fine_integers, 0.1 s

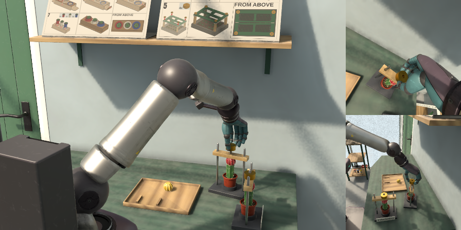R 685 -156 188, 0 -1 -100, 100 4 0, 28, tips 15 28 123, 21 71 125, 4 71 125, -13 66 122, -27 68 109. Camera -613 -582 739, 85 43 -31, 45 -89 -1
68487,-15644,18824,21760,22551,-140,2777,1510,2783,12343,2072,7071,12520,360,7051,12515,-1295,6557,12187,-2748,6751,10939

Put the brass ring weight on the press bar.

68433,-15659,18090,21759,22552,-138,1284,1612,4162,11946,2027,6069,12304,409,6632,12380,-1297,6551,12190,-2734,6824,10936
